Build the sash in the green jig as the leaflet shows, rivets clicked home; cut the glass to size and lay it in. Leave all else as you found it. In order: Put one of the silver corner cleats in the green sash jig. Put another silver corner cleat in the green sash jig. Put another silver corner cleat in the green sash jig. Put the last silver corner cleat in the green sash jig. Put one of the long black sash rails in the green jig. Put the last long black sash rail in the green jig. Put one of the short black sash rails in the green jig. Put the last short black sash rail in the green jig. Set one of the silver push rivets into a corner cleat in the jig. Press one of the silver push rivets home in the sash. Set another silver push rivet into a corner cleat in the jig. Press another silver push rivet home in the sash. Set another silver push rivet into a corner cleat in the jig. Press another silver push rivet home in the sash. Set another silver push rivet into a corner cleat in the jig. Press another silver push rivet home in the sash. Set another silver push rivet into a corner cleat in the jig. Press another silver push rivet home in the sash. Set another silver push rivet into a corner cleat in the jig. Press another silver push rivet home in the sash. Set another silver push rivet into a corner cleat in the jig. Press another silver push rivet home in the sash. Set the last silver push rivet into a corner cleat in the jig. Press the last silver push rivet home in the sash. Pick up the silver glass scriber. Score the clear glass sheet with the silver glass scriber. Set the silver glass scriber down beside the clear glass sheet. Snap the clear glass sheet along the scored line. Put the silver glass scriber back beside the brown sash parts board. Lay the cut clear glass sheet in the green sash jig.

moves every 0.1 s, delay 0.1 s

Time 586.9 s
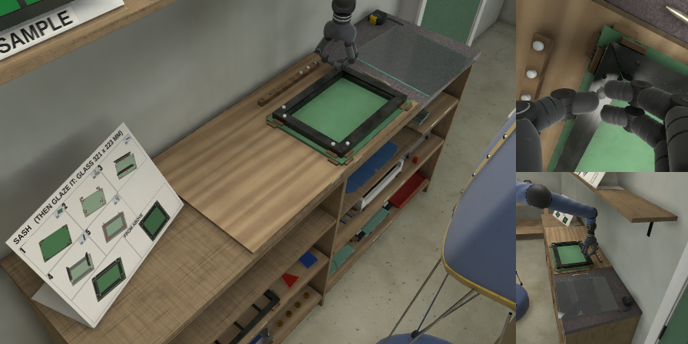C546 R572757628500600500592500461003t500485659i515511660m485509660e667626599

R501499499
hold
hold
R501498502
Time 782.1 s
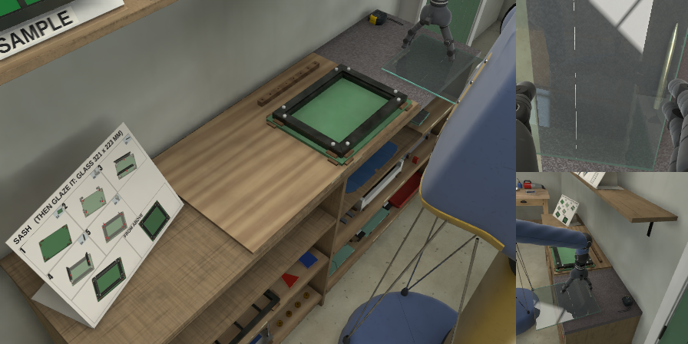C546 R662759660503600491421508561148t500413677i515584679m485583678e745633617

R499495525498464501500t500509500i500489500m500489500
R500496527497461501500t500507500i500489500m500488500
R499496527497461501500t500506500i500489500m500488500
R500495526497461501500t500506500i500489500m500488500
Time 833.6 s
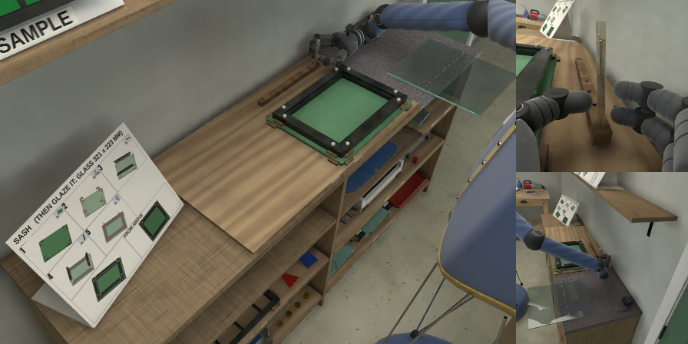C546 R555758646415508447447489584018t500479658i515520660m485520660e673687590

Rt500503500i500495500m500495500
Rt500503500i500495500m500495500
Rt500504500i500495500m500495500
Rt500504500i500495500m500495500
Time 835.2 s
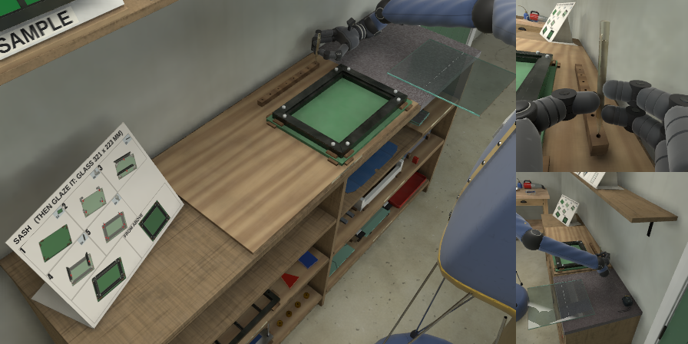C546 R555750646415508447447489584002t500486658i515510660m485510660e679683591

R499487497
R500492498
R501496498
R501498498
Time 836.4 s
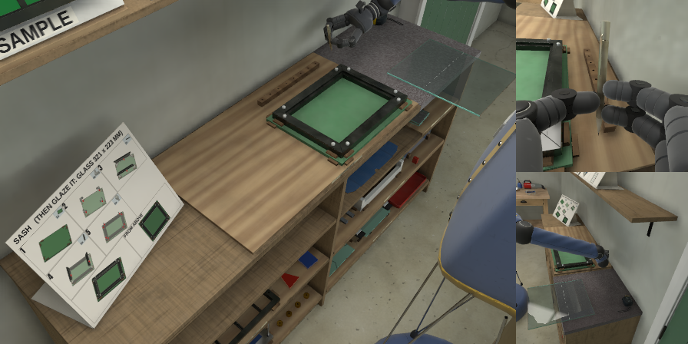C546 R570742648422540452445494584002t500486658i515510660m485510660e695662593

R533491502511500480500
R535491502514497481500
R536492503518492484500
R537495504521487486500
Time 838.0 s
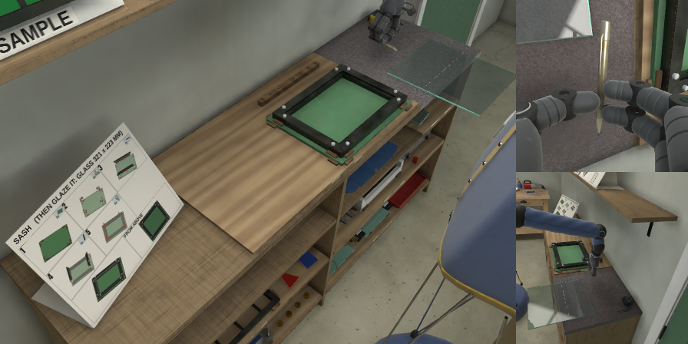C546 R616752659477594476430467437002t500486658i515510660m485510660e701640594

R520508506511461500500
R519509506510461499500
R520509505509460499500
R519508505507460498500
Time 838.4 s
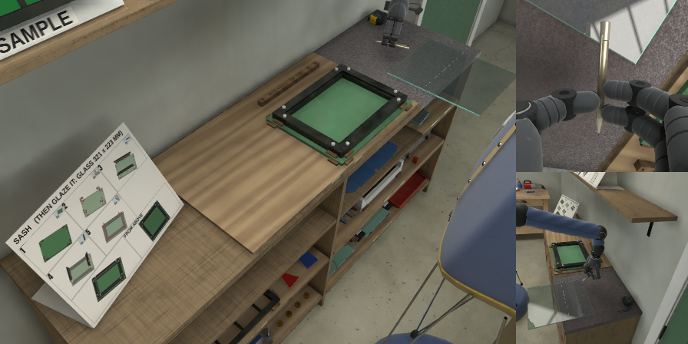C546 R626757663490598482487481403002t500486658i515510660m485510660e699639595

R519508505506461498500t500505497i500494496e486498505
R519508505505460497500e486497504
R519508505504460497500
R518509505502462497500
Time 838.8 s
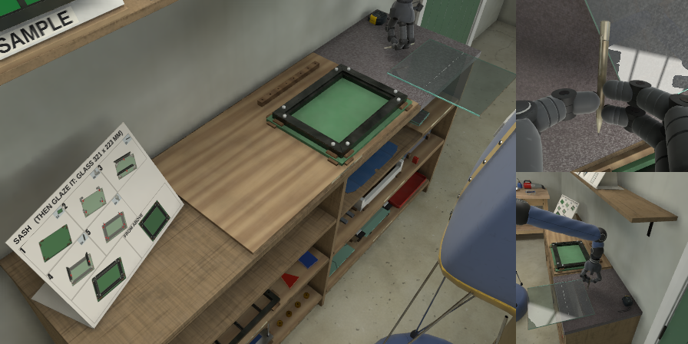C546 R635762666503599487546487412002t500486658i515510660m485510660e696638596

R516514504501469497500
R511520502501478497500
R505520501501488498500
R501517499
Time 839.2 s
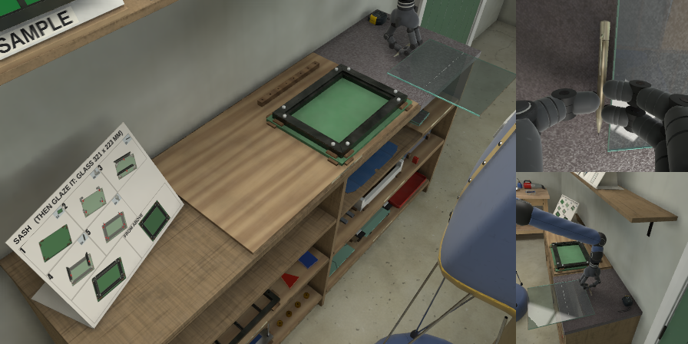C546 R640769668510599490572486432002t500486658i515510660m485510660e693639596

R500511498
R501506498
R501501498
hold
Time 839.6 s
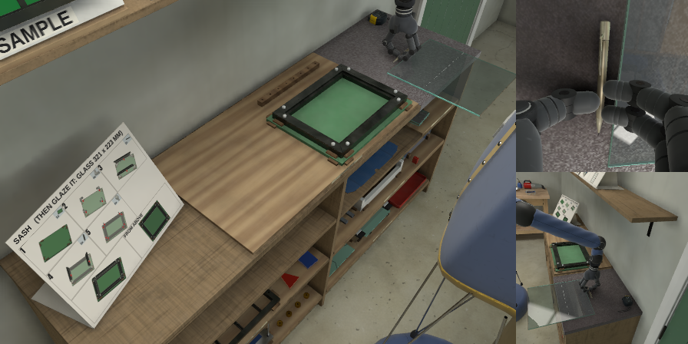C546 R640774668511599491573486433002t500486658i515510660m485510660e691641597

hold
hold
Rt500503499i500497499m500498499
Rt500501500i500499500m500499500
Rt500498500i500502500m500502500
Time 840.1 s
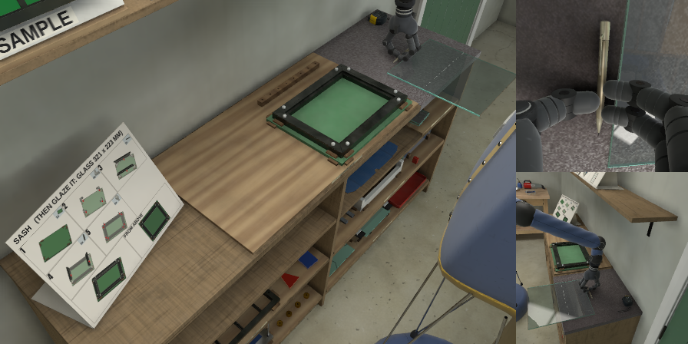C546 R640774668510599491573486433002t500486659i515510661m485510660e691641597

Rt500497500i500503500m500503500
Rt500496500i500505500m500505500
Rt500493500i500509500m500509500
Rt500495500
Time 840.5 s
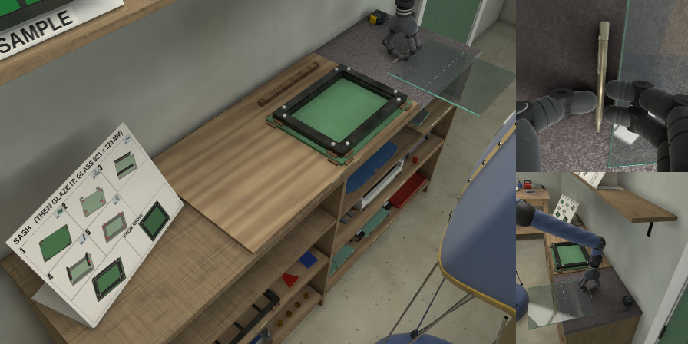C546 R640774668510599491573486433009t500482659i515514660m485514660e691641597

hold
hold
hold
R501492498
R502480497
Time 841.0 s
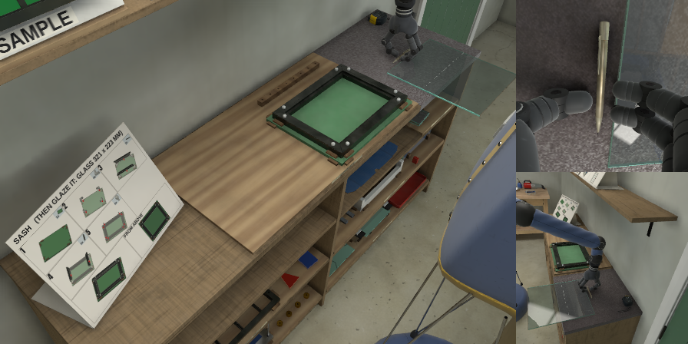C546 R640774668510599491573486433020t500478659i515520660m485520660e691641597

R511476491501500501500
R525482481503500503500
R537488473503500504500
R543493469503500505500
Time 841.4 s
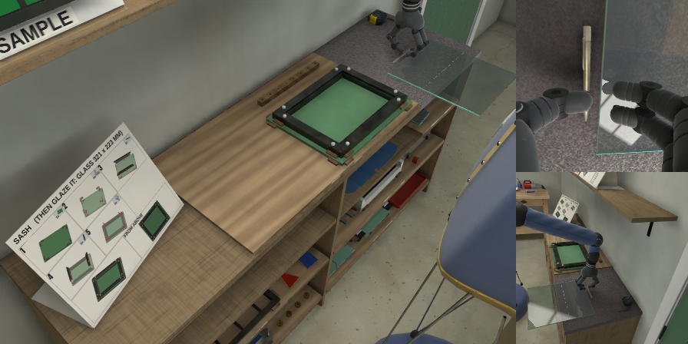C546 R646767664509599493573489433020t500478659i515520660m485521660e705639593

R542496469504500505500
R543497468504500505500
R542496468504500506500e561505463
R544497467504501506500e560508460
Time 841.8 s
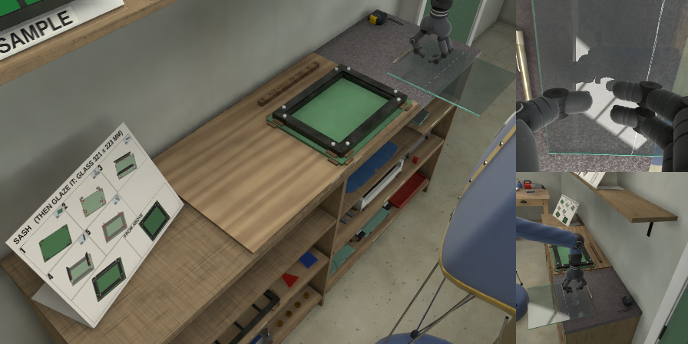C546 R664765651502600500574499433020t500478659i515520660m485521660e734639580

R545497467504501506500e558510455
R547497466504500505500e554510453
R546497466504500505500e552508448
R545498467503500505500e548508446
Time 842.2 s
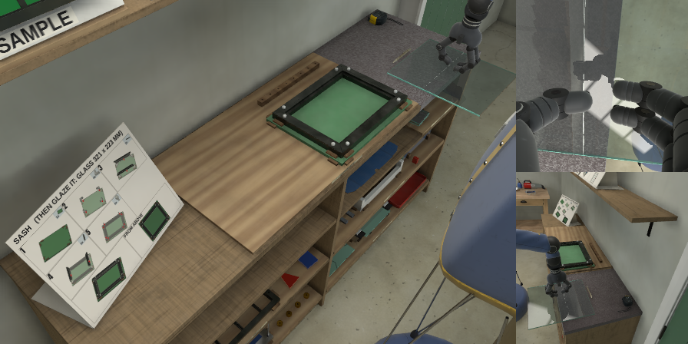C546 R683764637494600507573509432020t500478659i515520660m485521660e762643559

R544499467503500505500e542506447
R543502466503500504500e537504448
R540504466e531503452
R534507470500500501500e522501463
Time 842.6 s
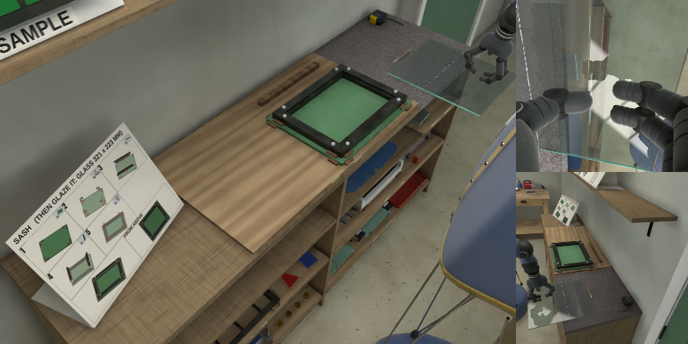C546 R705765620487598513572519433020t500478659i515520660m485521660e785646529

R526507476e515500473
R517505484e509501483
R509502490e505502490
R504500495
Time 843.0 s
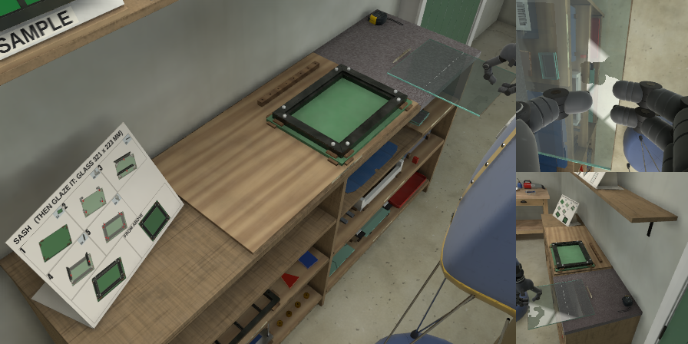C546 R715768611486598513572519433020t500478659i515520660m485521660e790646519

hold
hold
hold
hold
R498499500
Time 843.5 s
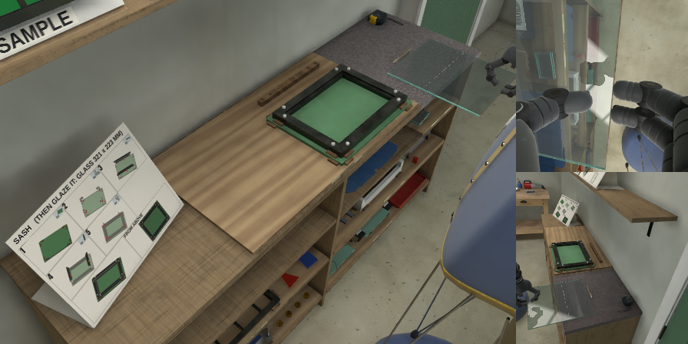C546 R716768610486598513572519433020t500478659i515520660m485521660e790646518

R498499501
R498499501
hold
hold
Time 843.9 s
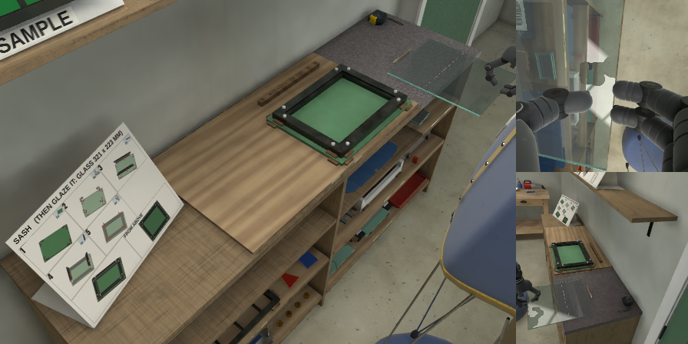C546 R715768611486598513572519433020t500478659i515520660m485521660e790646519

hold
R499503499t500493500i500507500m500507500
R499506499t500491500i500509500m500509500
R499507499
R499507499
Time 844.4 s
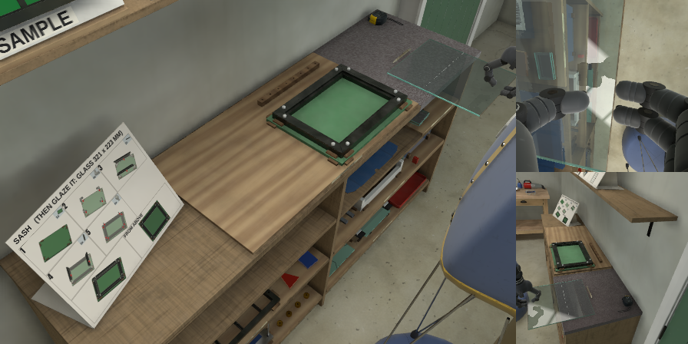C546 R715770610486598513572519433030t500473659i515525660m485526660e789646520

R499507499
R499507499e498507503
R500507500
R500507500
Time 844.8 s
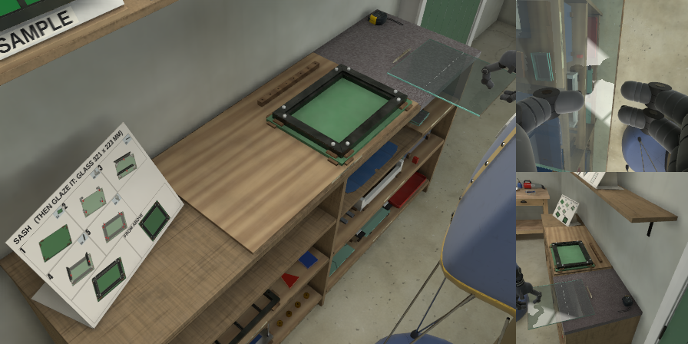C546 R715774610486598513572519433038t500469659i515529661m485529660e789647520

R498507500
R496505502
R493502505
R491500506
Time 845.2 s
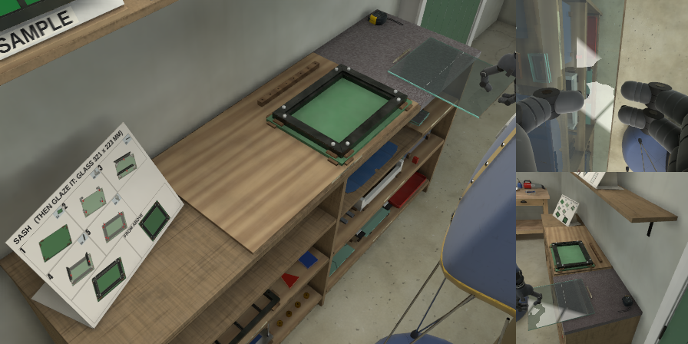C546 R714777611486598513572519433038t500469659i515529661m485529660e787648523

R489499508e493506512
R486498511i500498499
R484497513m500496499
R484496512i500496499m500496499
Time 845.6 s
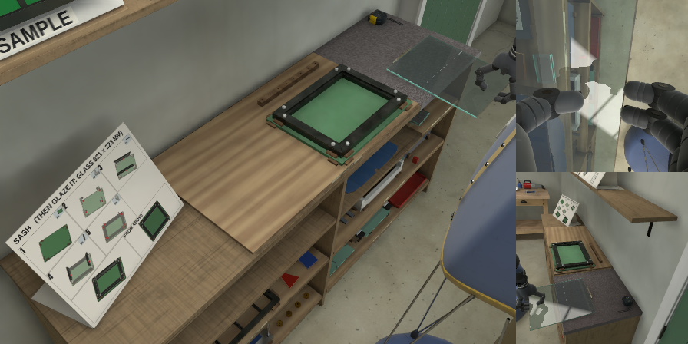C546 R710777615486598513572519433041t500469659i515532661m485532661e785649528

R485495512i500496499m500496499
R485494512i500498499m500498499e492503513
R485493512i500498500m500498500
R484494512
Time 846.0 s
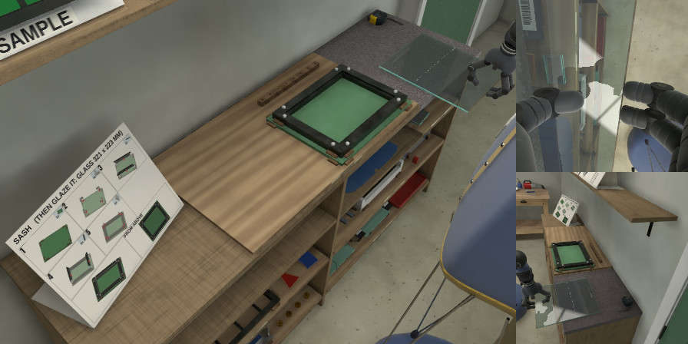C546 R705776620486598513572519433040t500469659i515531660m485531660e782649533

R482495514i500497500m500497500
R480496517i500496499e486502520
R480497517m500496499
R480497517i500495498
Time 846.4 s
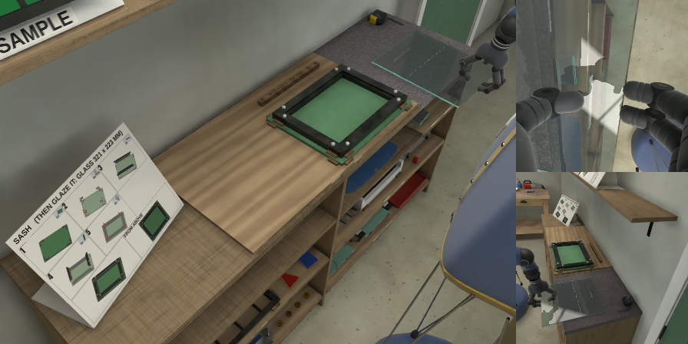C546 R698775627486598513572519433040t500469659i515531661m485531661e776649542

R481497516m500496498
R480497515e484501519
R480496515
R480496516
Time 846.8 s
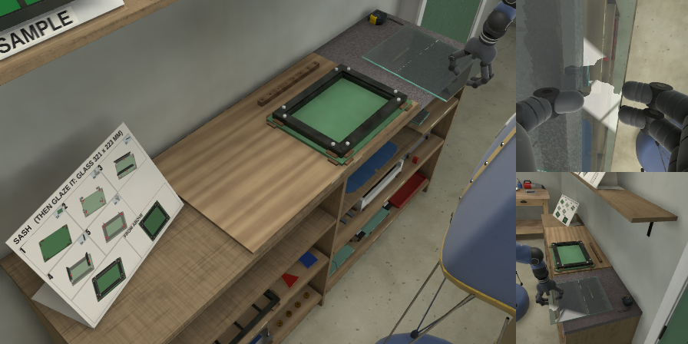C546 R691774633486598512572518433038t500469659i515530660m485529660e771649548

R481498516
R482498516m500501501
R485498512i500495498m500502501e486501514
R489497508e489502511
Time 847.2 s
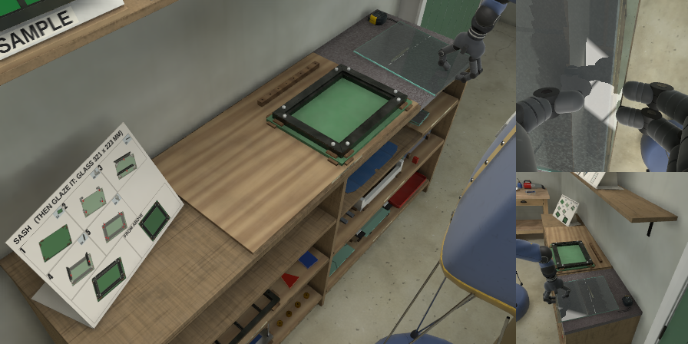C546 R683774640487598512572518433038t500469659i515531660m485527659e763647557

R494498504i500494498m500503501e494499506
Rm500503501
R499498499
Rm500504502
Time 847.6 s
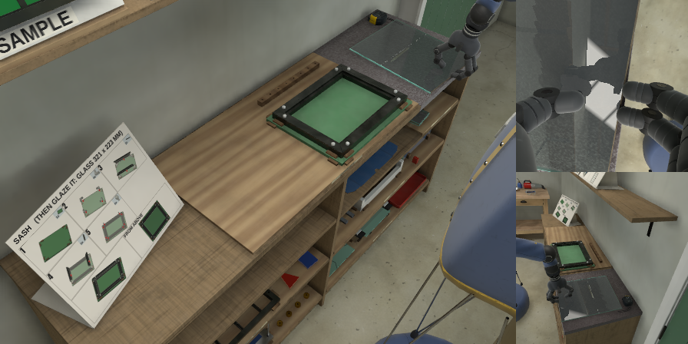C546 R680774643487598512572518433038t500469659i515530660m485528659e761647559

R499497499i500494498
R498488500
R495480503m500503502
R485481512498500497500i500500501m500499500
R473485524496501495500i500504502
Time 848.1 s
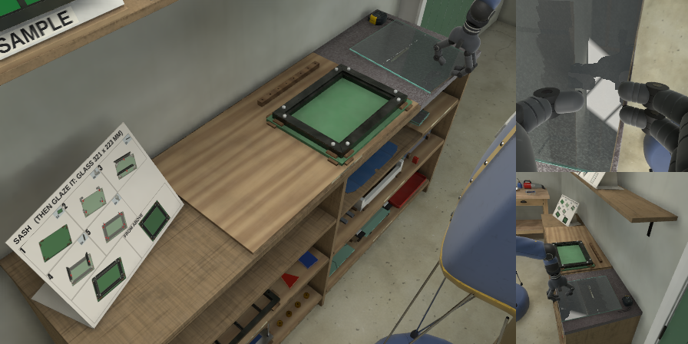C546 R679769644487598512572518433037t500469659i515525658m485531661e758646562

R466488531494501494500m500498499
R464490533494501494500
R464490532495501494500
R465490531496501494500
